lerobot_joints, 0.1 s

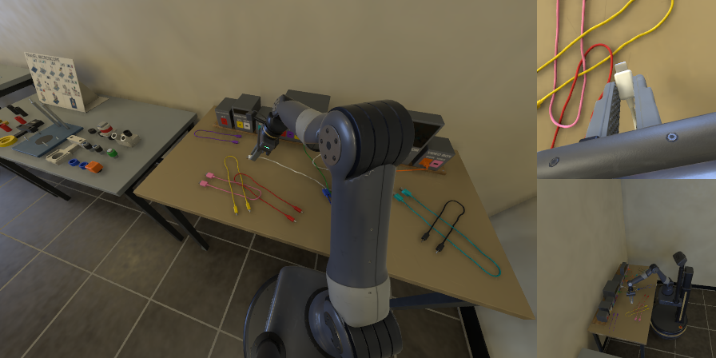R joints -32 41 68 31 67 -86, 470 383 96, -15 47 -87, 96 30 0, 17. Torso joints 414. Base. Camera 12 175 593, 58 19 -79, 31 -95 0
{"j1.pos": -32.3, "j2.pos": 40.5, "j3.pos": 68.0, "j4.pos": 31.3, "j5.pos": 66.7, "j6.pos": -86.3, "grip.pos": 15, "t1.pos": 414.4, "forward.pos": 0.0, "left.pos": 0.0, "turn_left.pos": 0.0}

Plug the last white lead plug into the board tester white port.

{"j1.pos": -32.3, "j2.pos": 40.6, "j3.pos": 67.9, "j4.pos": 31.2, "j5.pos": 66.7, "j6.pos": -86.2, "grip.pos": 0, "t1.pos": 414.4, "forward.pos": 0.0, "left.pos": 27.5, "turn_left.pos": 0.0}
